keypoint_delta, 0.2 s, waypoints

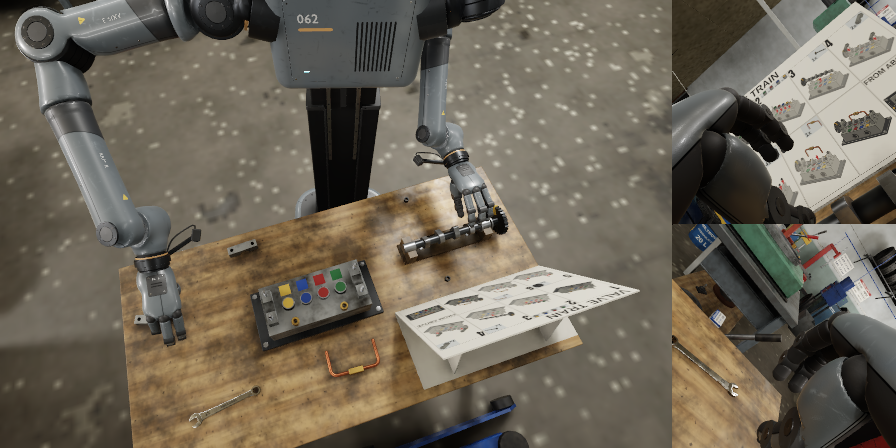R -341 832 164, -11 92 -38, 35 -32 -88, 38, tips 17 20 124, 26 74 124, 6 74 125, -13 40 67. L 336 906 454, 22 71 -67, -21 71 68, 54, tips 17 -11 124, 27 -81 125, 6 -82 125, -16 -82 121. Base. Camera 1819, 0 90 43, 100 0 0

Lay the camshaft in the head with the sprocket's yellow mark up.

R500500500t499500500i500501500m500500500r500500500 L500501500501496495500503503t500496499i500505499m500504500r500504500 B500500500
